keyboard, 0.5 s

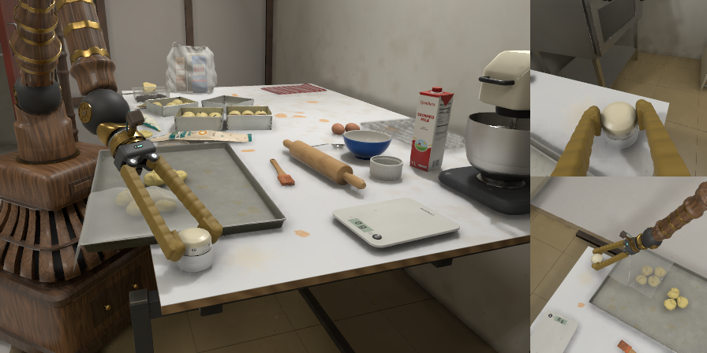R -120 367 659, 61 57 -55, -67 0 -74, 60. Camera 418, 0 35 94, 100 -1 0

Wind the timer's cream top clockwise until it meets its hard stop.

> f1 z26
